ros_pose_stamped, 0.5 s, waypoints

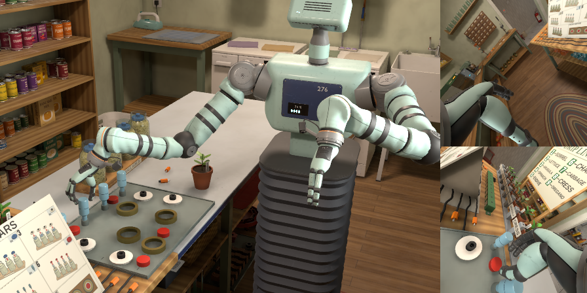R 507 -594 135, -1 -1 -100, 69 -72 0, 30, tips 12 18 105, 18 60 106, 3 60 105. L 555 109 322, 0 0 -100, -100 0 0, 81, tips 13 10 103, 18 -89 104, 3 -90 105. Base. Camera 1678 261 901, -87 -31 -39, -34 94 2
right_pose: {position: {x: 0.5072, y: -0.5936, z: 0.1347}, orientation: {x: 0.928, y: 0.372, z: -0.005, w: 0.001}}
right_gripper: {position: 0.0296}
right_thumb: {thumb_x: 0.0123, thumb_y: 0.0182, thumb_z: 0.1047}
right_index: {index_x: 0.0183, index_y: 0.0604, index_z: 0.1058}
right_middle: {middle_x: 0.0030, middle_y: 0.0603, middle_z: 0.1051}
left_pose: {position: {x: 0.5551, y: 0.1088, z: 0.3224}, orientation: {x: -0.707, y: 0.707, z: 0.001, w: 0.001}}
left_gripper: {position: 0.0806}
left_thumb: {thumb_x: 0.0127, thumb_y: 0.0103, thumb_z: 0.1033}
left_index: {index_x: 0.0178, index_y: -0.0890, index_z: 0.1043}
left_middle: {middle_x: 0.0035, middle_y: -0.0895, middle_z: 0.1053}
base: {forward: 0.0000, left: 0.0000, turn_left: 0.000}

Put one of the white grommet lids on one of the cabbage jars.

right_pose: {position: {x: 0.5707, y: -0.5586, z: 0.0697}, orientation: {x: 0.870, y: 0.493, z: -0.001, w: -0.001}}
right_gripper: {position: 0.0297}
right_thumb: {thumb_x: 0.0124, thumb_y: 0.0180, thumb_z: 0.1047}
right_middle: {middle_x: 0.0030, middle_y: 0.0603, middle_z: 0.1059}
left_pose: {position: {x: 0.5554, y: 0.1088, z: 0.3221}, orientation: {x: -0.707, y: 0.707, z: 0.001, w: 0.000}}
base: {forward: 0.0001, left: 0.0000, turn_left: 0.000}
